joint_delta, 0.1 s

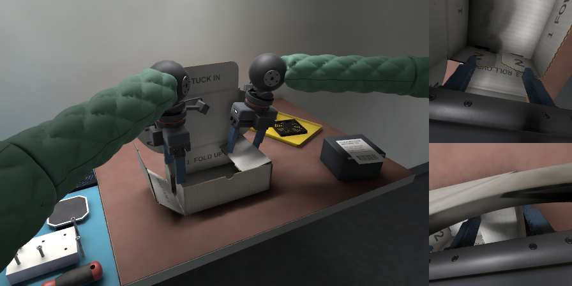R joints 97 18 -89 88 95 -80 71, 822 134 897, 9 21 -97, 1 -98 -21, 68. L joints 109 54 -103 100 100 -89 -45, 793 334 906, 1 0 -100, -100 0 -1, 75. Torso joints 461. Base. Camera 218 493 1317, 79 -36 -50, -42 -91 0

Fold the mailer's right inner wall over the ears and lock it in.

R526480455518432480538495 L495499498498502502498501 B500500500
